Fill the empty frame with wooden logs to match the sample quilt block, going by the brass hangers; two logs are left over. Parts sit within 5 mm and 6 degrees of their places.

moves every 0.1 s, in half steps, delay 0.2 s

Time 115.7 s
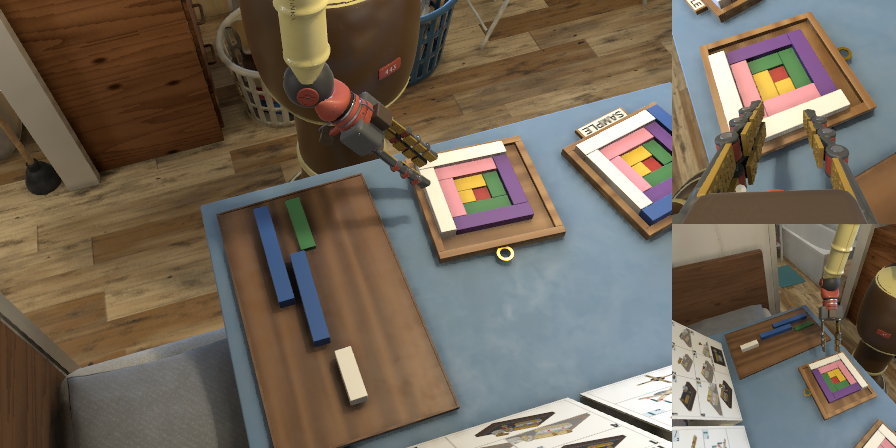C556 R523739435568573491486501401043e478588466

R404496396498564500500
R404498394498566502500
R402500395498566502500
R404504398498564500500
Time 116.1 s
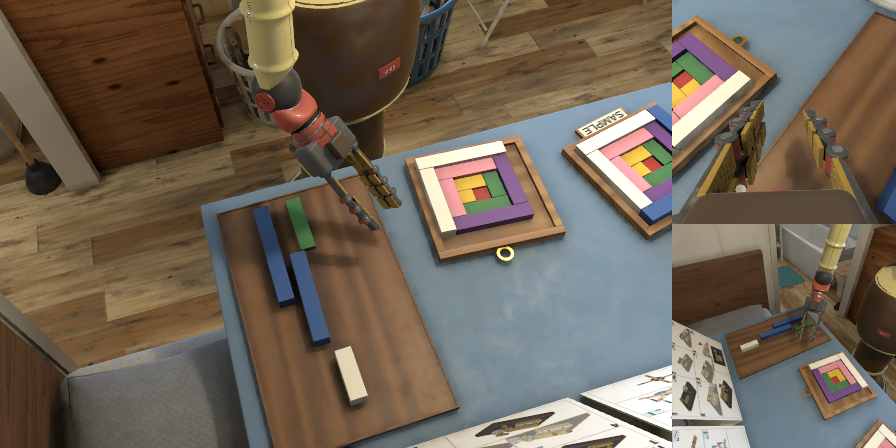C556 R500739409555572458439501421043e469589467

R407508404498562500500
R419512416498556502500
R436512433498544502500
R458512456498530502500
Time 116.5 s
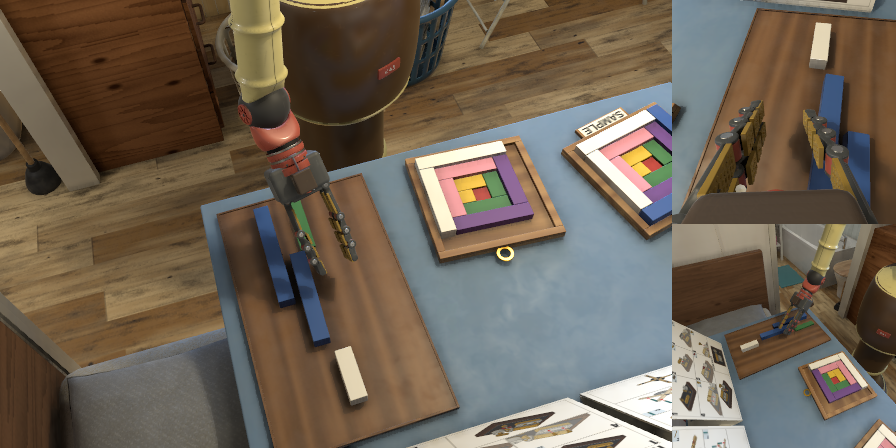C556 R480742388532572438411501455043e466593465

R476512478498518502500
R490508491
R500506500500504502500
R502502502
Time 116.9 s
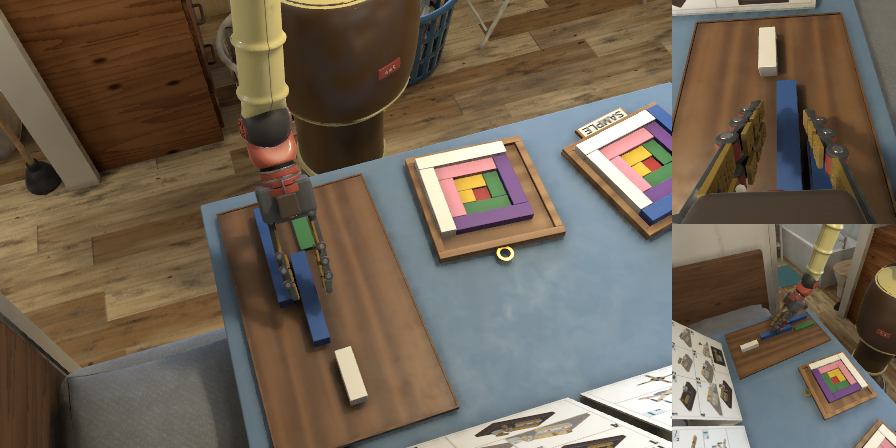C556 R472745379520572433404500472043e467597463

Re503514508
hold
hold
hold
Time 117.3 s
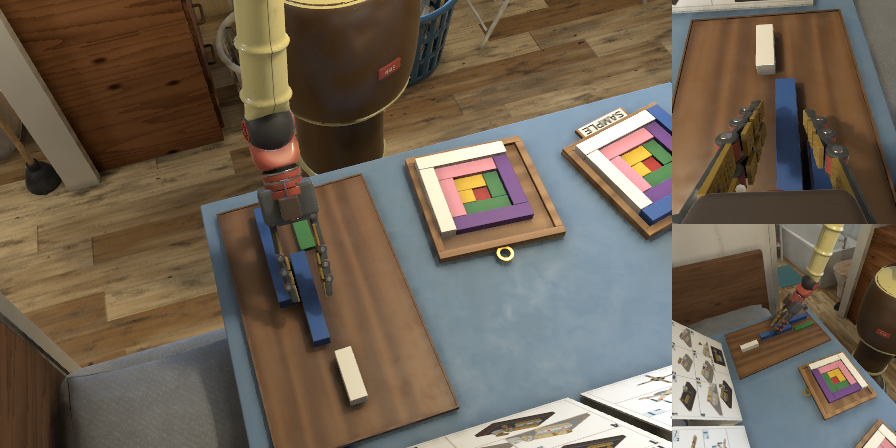C556 R472746379518572433404500473043e468599463

R498504502
R498514500
R496520501
R498518500
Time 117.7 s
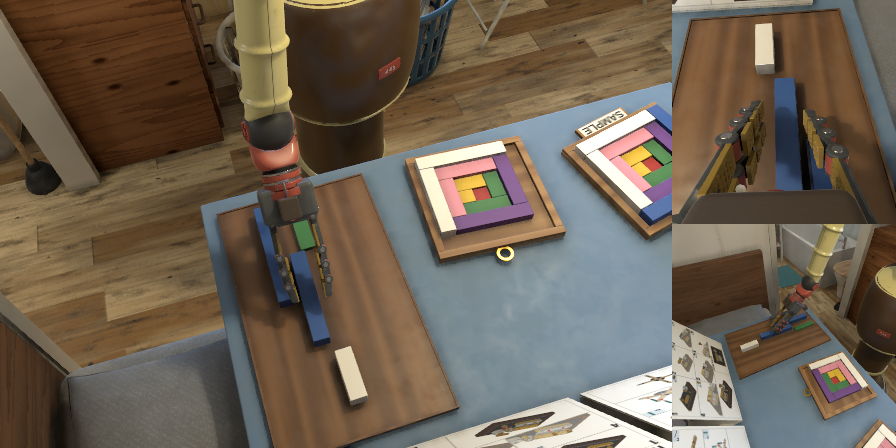C556 R472747379518572433404500473043e467599463

R498514502
R500508502
hold
hold
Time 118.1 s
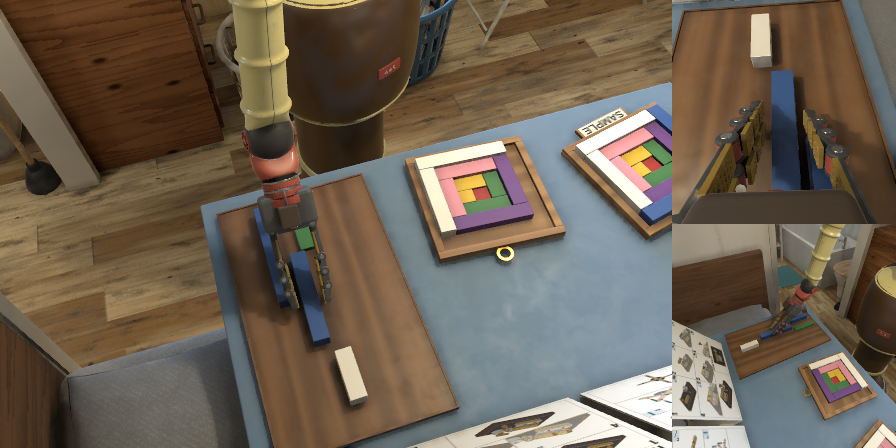C556 R471751378518572433404500473043e467603461

hold
R501496504500500500477
hold
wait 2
Re500510502
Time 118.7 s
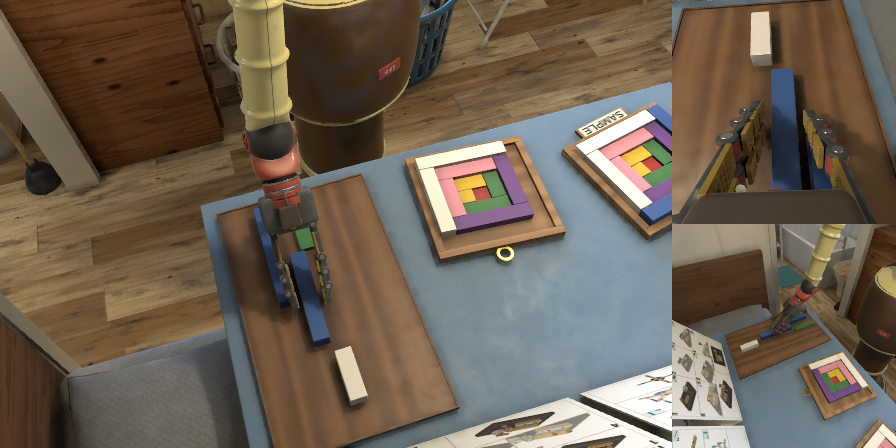C556 R471752378518572433404500473043e467604461

hold
hold
hold
R500492502
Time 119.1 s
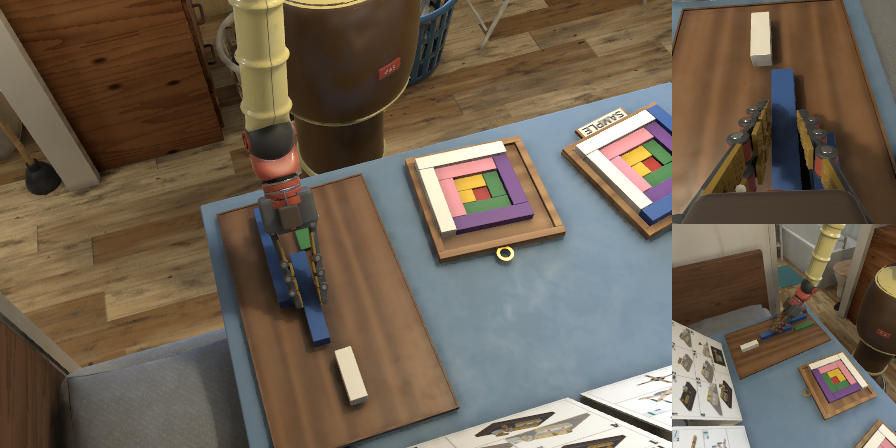C556 R471752378518572433404500473029e467604461

R500484502
R501470504
R501456504
R503448504
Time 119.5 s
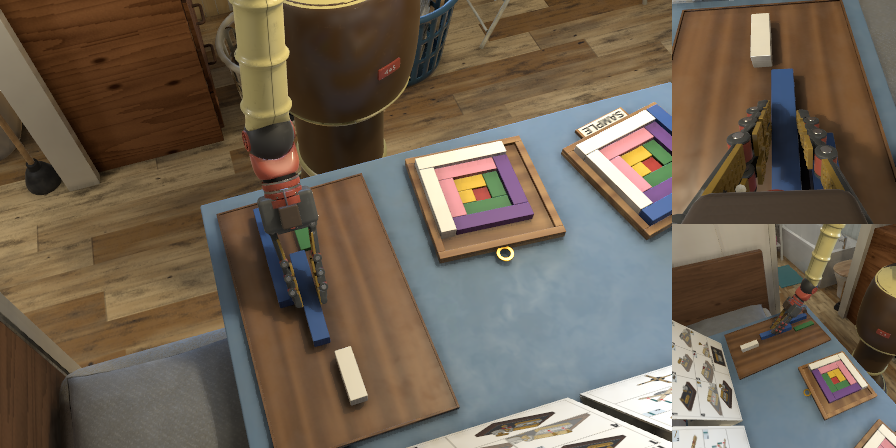C556 R471751378518572433404500473028e467603461

R507448507
R522456513
R547466525
R576478540
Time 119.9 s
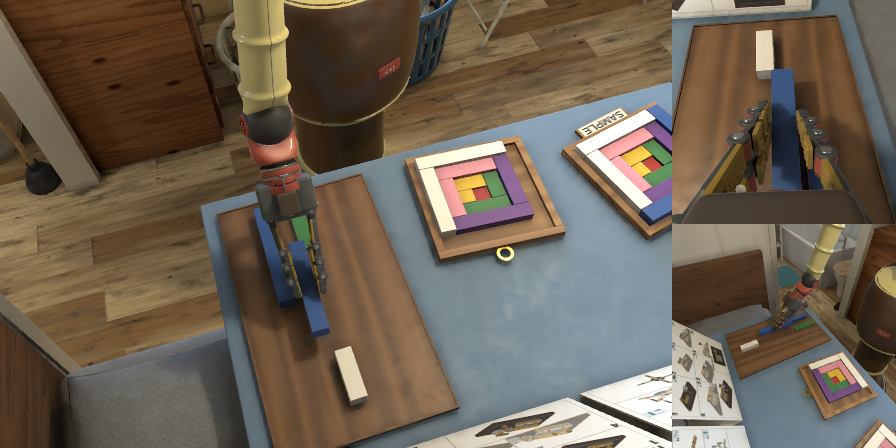C556 R472743379518572433404500474028e468595465

R602488554
R618494564500502498500
R627496570
R628496574
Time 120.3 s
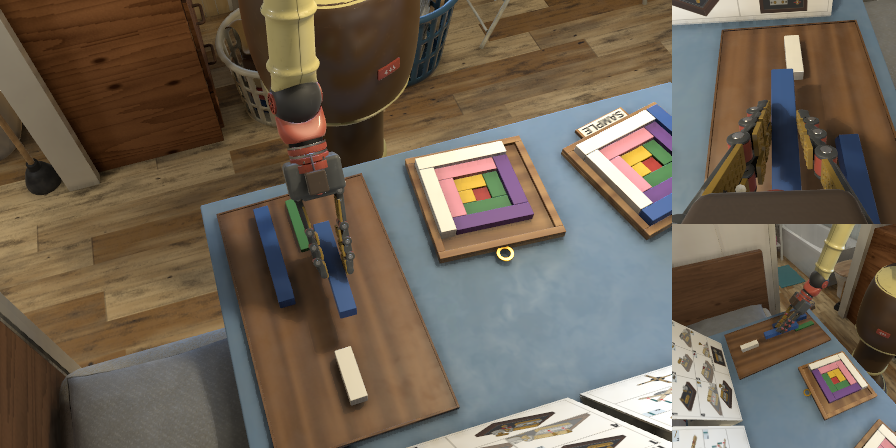C556 R486737386518572433404499474028e478590471

R628498578500500500500
R626498579
R627498581500500498500e586500543
R623498585e586500545
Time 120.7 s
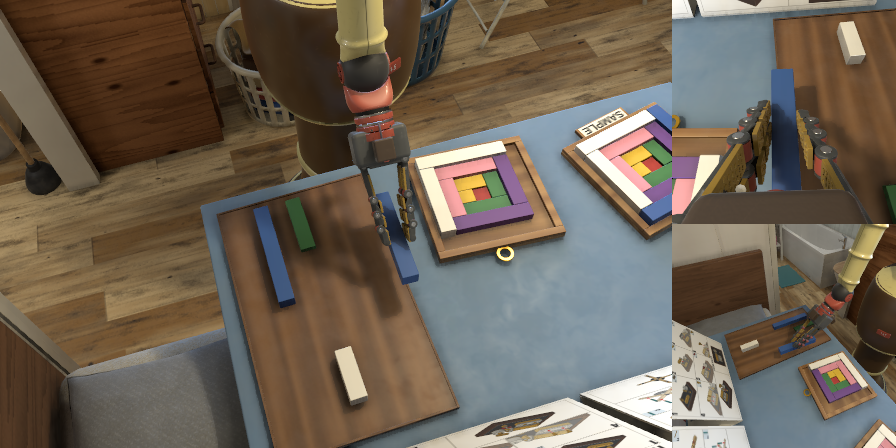C556 R513737401516572433403499476028e496587479

R622498587502502498500e587498547
R620496588
R618502592
R613504593500500498500
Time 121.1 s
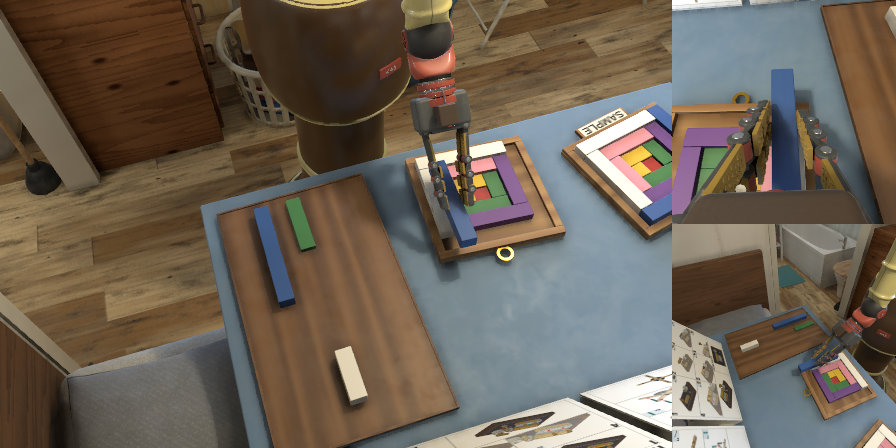C556 R539737419515572432403499477028e514586489

R606506590
R591510582502500498500
R570510566502500498500
R546510543
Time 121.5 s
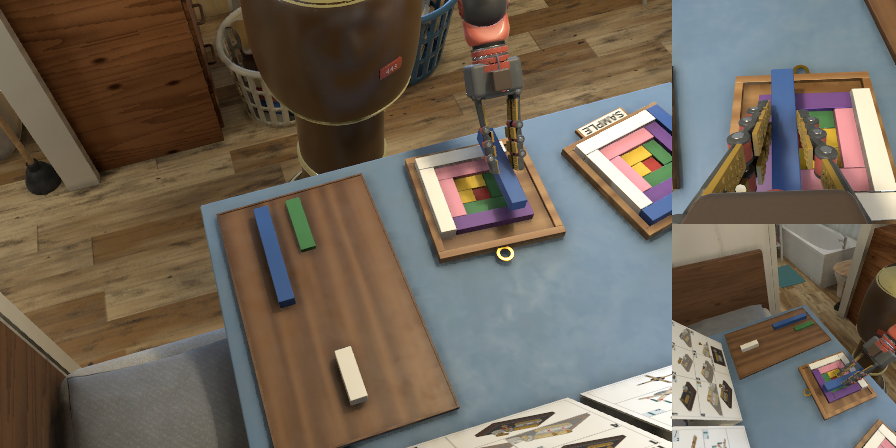C556 R563738438514572432402499478028e533587501

R522510523
R508508509
R500504502
hold
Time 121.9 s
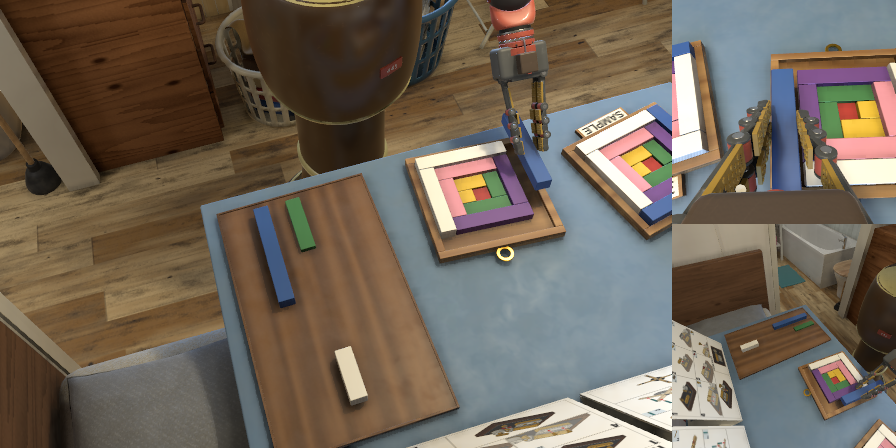C556 R574741449514572432402499479028e542590507

R498498500
hold
hold
hold
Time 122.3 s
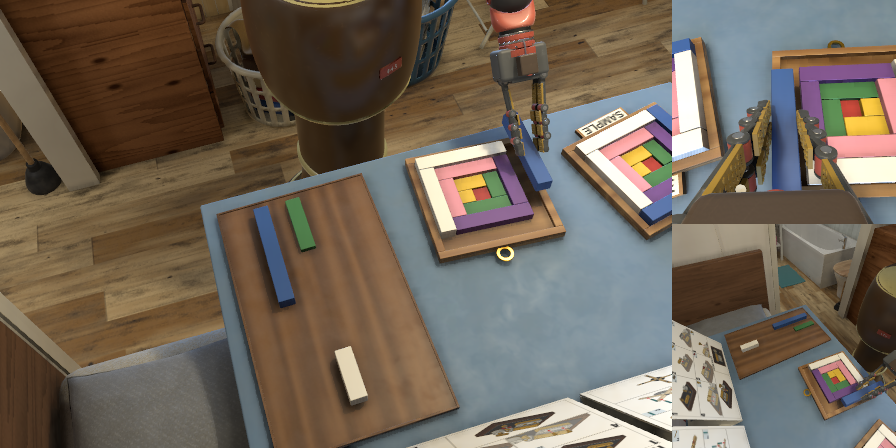C556 R574742449515572432402500478028e543590507

hold
hold
R493498497
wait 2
R496496501
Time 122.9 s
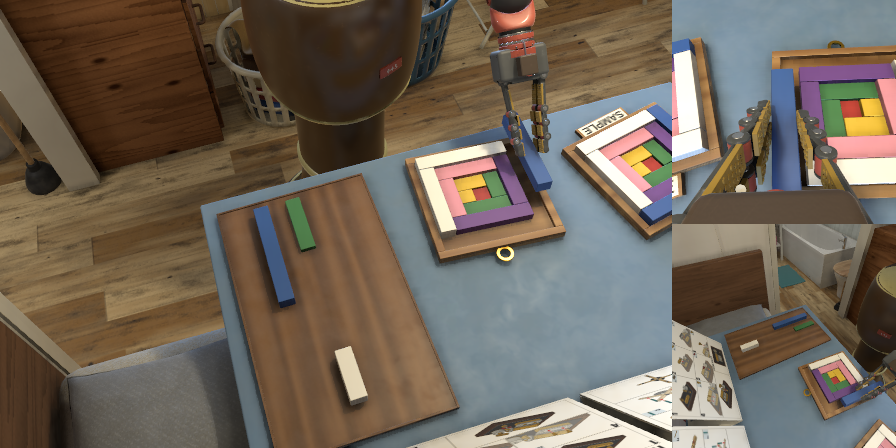C556 R574742448515572432402500478028e543591507

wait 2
R496498488
R495500472
R496504464
R500506465
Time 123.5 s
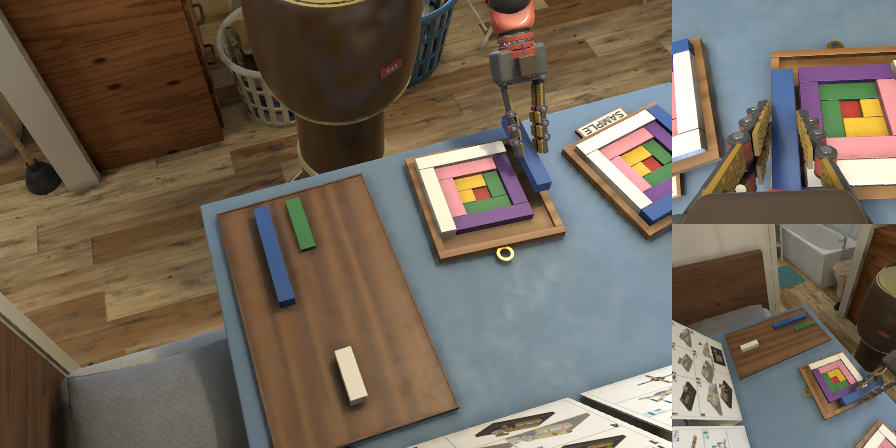C556 R574742448515572432402500478028e542591506

R502508473
R501512482
R496512488
R491508493
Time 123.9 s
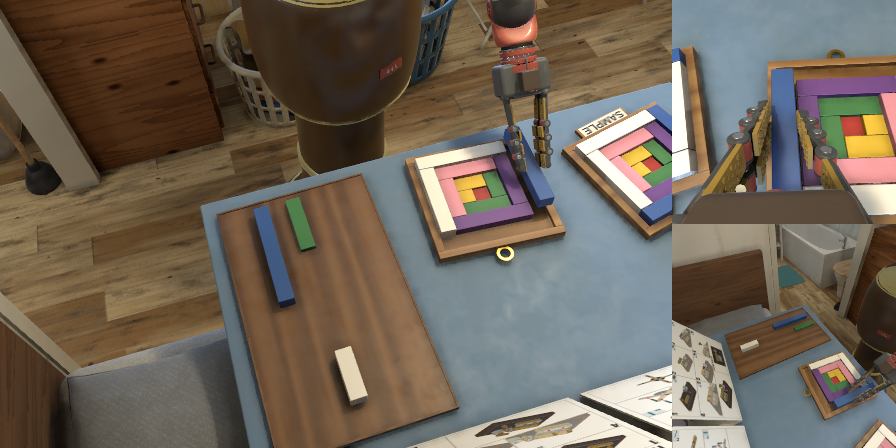C556 R574744440515572432402500478028e542593501

R491506497
R494504499
R496504501
R498506500
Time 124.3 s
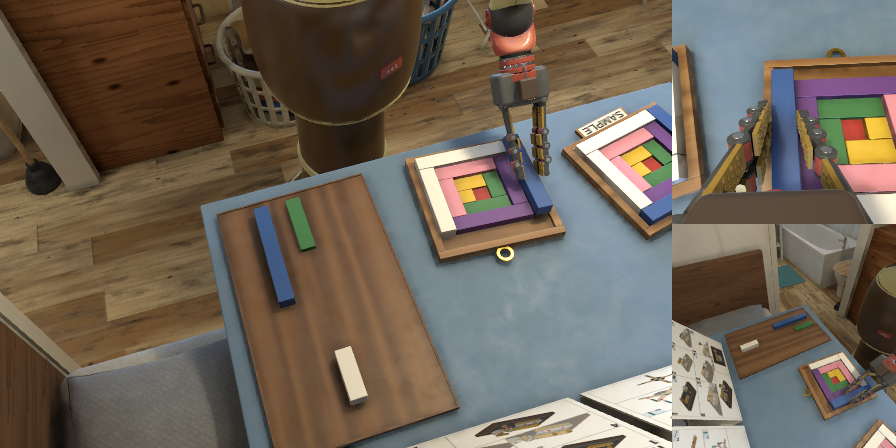C556 R574747439515572432402500478028e543596499

R496508503
R495506507
R495502507
R497502505
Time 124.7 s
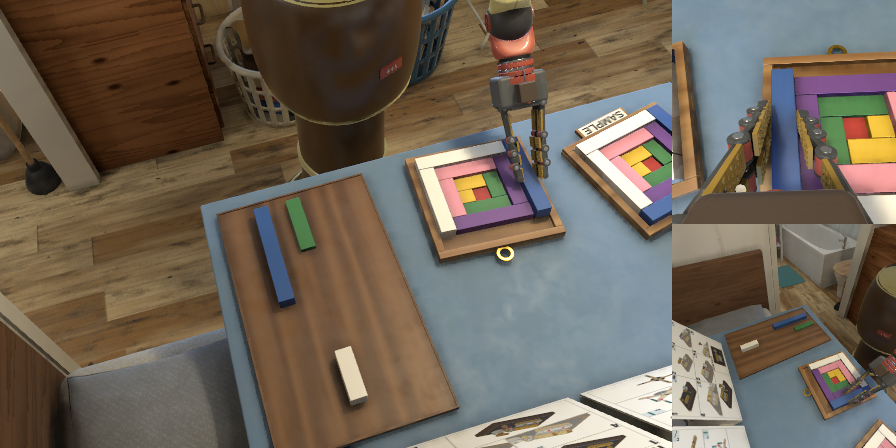C556 R574749439515572432402500478028e543598499

hold
hold
hold
R496496501500500500511
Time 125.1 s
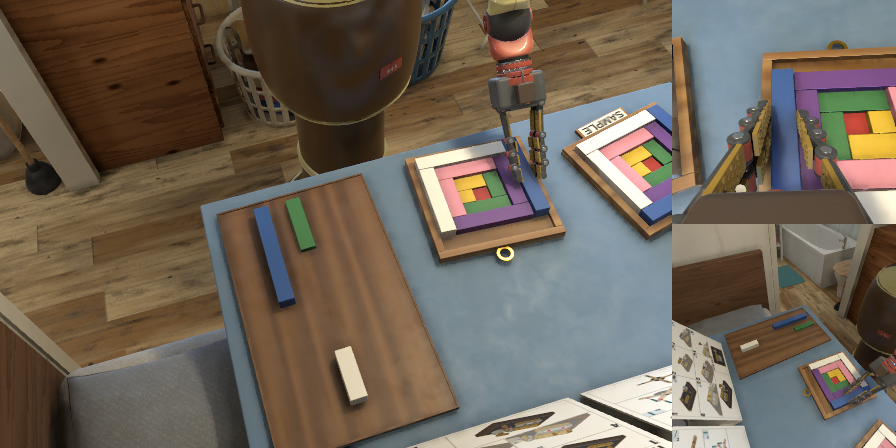C556 R573750440515572432402500478028e544599499

hold
hold
R498498500
hold
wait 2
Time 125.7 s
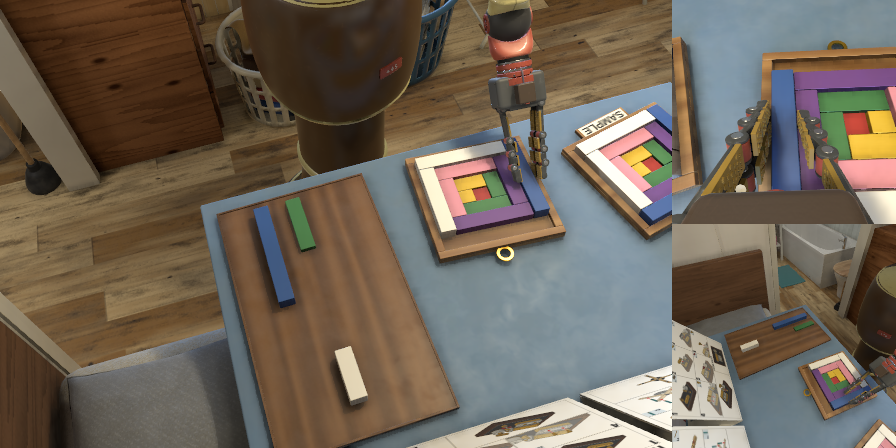C556 R573750440515572432402500478030e544599499

hold
R496494501
R496484501
R496470501
R496456501
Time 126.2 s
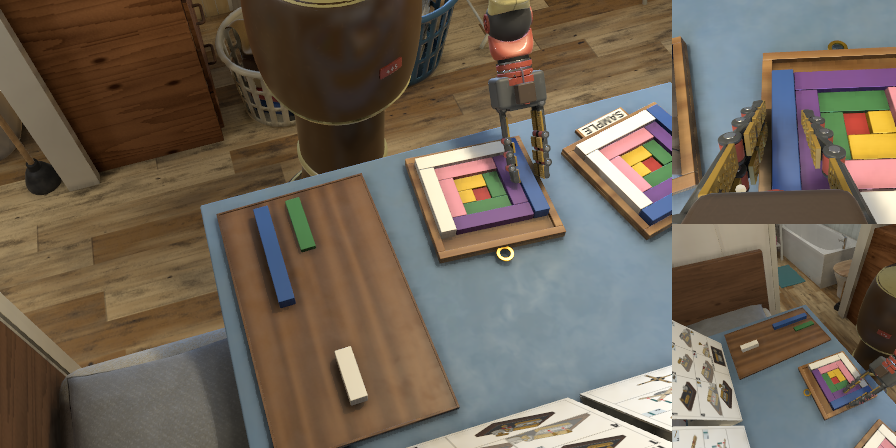C556 R573750440515572432402500478039e544598499

R498452498
R498468498
hold
hold
